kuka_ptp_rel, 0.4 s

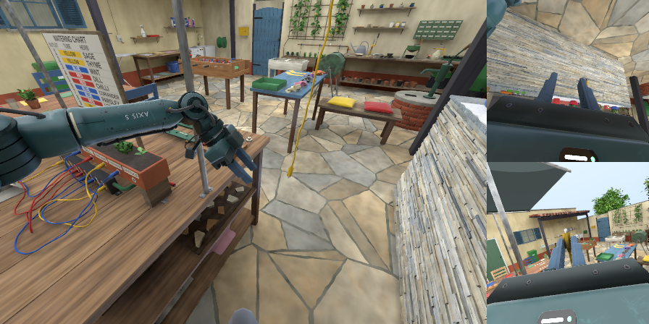R joints 149 18 -96 38 91 -36 20, 559 -174 971, 92 23 30, 24 -97 0, 13. L joints 97 26 -97 81 -52 61 -61, 506 -16 272, -10 -63 -77, 96 -25 8, 40. Torso joints 486. Base. Head 0 35. Camera 117 0 581, 82 0 -58, 0 -100 0

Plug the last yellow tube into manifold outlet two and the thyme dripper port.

R: PTP_REL {A1 -0.06, A2 -0.51, A3 0.38, A4 -1.08, A5 0.47, A6 -0.22, A7 -0.94}
R: GRIP(0.3)
L: PTP_REL {A1 -8.57, A2 -3.50, A3 1.56, A4 -2.49, A5 2.11, A6 -20.01, A7 6.91}
SET_torso({t1 -1.9})
